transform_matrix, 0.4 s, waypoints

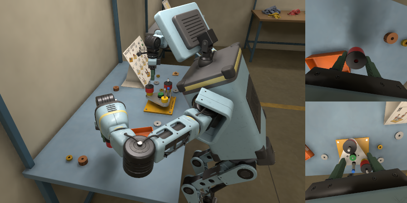R 449 -114 197, 0 0 -100, 34 -94 0, 65. L 444 376 94, 1 0 -100, 97 23 1, 54. Base. Camera -20 932 774, 34 -76 -56, -91 -41 -1
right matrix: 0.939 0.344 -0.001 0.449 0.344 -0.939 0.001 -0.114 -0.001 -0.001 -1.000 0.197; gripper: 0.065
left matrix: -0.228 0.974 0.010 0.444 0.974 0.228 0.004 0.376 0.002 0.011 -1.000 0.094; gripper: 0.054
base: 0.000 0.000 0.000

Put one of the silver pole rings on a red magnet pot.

right matrix: 0.868 0.496 -0.007 0.386 0.496 -0.868 -0.005 -0.237 -0.009 0.001 -1.000 0.183
left matrix: -0.228 0.974 0.009 0.411 0.974 0.228 0.003 0.241 0.001 0.009 -1.000 0.151; gripper: 0.042
